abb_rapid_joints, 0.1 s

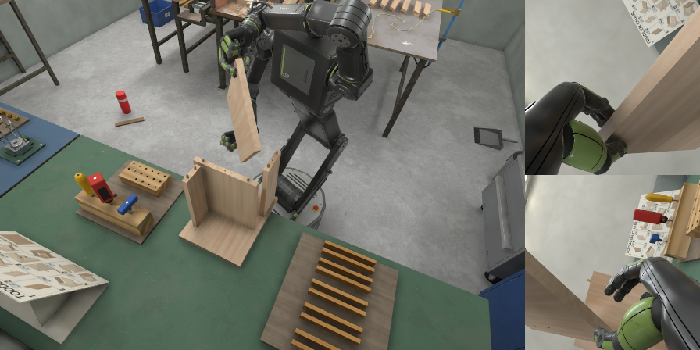R joints 0 21 -50 103 55 39 63, 404 3 990, 36 77 53, 90 -43 1, 41, tips 15 18 124, 24 75 125, 7 75 125, -10 40 66, -21 39 59. L joints 145 9 -105 108 68 -105 28, 450 82 1340, 44 87 -23, -89 46 1, 11, tips 16 -32 124, 24 -58 125, 7 -58 125, -11 -43 56, -22 -42 51. Torso joints 454. Base. Camera 908 654 1778, -46 -44 -77, -74 67 6
T_ROB_R: MoveAbsJ [0.2,20.7,-49.8,102.6,54.7,39.5,63.4], vmax, fine, tool0;
T_ROB_R: g_MoveTo 41.4;
T_ROB_R: Set_thumb [15.3,18.4,124.0];
T_ROB_R: Set_index [24.1,74.8,125.1];
T_ROB_R: Set_middle [6.5,74.8,125.0];
T_ROB_R: Set_ring [-9.5,40.0,66.1];
T_ROB_R: Set_little [-20.9,39.5,59.2];
T_ROB_L: MoveAbsJ [144.7,8.7,-104.8,108.0,68.2,-104.7,27.6], vmax, fine, tool0;
T_ROB_L: g_MoveTo 11.0;
T_ROB_L: Set_thumb [15.9,-32.2,124.0];
T_ROB_L: Set_index [24.2,-58.1,125.4];
T_ROB_L: Set_middle [7.2,-58.3,125.1];
T_ROB_L: Set_ring [-10.6,-43.0,55.5];
T_ROB_L: Set_little [-22.3,-42.0,50.6];
Set_torso [453.6];
Set_base [0.0,0.0,0.0];

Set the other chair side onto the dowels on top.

T_ROB_R: MoveAbsJ [-0.1,18.1,-49.4,103.1,55.7,37.6,61.3], vmax, fine, tool0;
T_ROB_R: g_MoveTo 41.7;
T_ROB_R: Set_thumb [15.4,18.1,124.0];
T_ROB_R: Set_index [24.1,75.0,125.2];
T_ROB_R: Set_middle [6.5,75.1,124.7];
T_ROB_R: Set_ring [-9.5,39.9,66.1];
T_ROB_R: Set_little [-20.6,39.5,59.1];
T_ROB_L: MoveAbsJ [144.8,8.8,-104.6,107.9,68.3,-104.8,27.3], vmax, fine, tool0;
T_ROB_L: g_MoveTo 0.0;
T_ROB_L: Set_thumb [18.4,-79.0,95.8];
T_ROB_L: Set_index [18.0,-29.9,110.4];
T_ROB_L: Set_middle [4.6,-33.6,109.5];
T_ROB_L: Set_ring [-10.8,-43.2,55.2];
T_ROB_L: Set_little [-21.9,-42.0,50.6];
Set_base [-0.1,0.0,0.0];
